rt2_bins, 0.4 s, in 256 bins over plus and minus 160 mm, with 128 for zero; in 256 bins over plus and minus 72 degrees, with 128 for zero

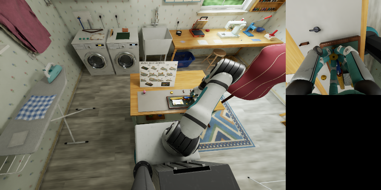R 484 -401 84, 0 0 -100, -38 92 0, 20, tips 0 -17 147, 17 -6 147, 11 15 147, -10 15 146, -17 -5 147. Base. Camera 3 193 941, 53 -5 -84, -9 -100 1

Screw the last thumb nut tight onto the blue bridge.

0 128 128 128 129 128 48 246 128 128 128 129 129 128 128 128 128 127 128 128 129 128 128 128 128 128
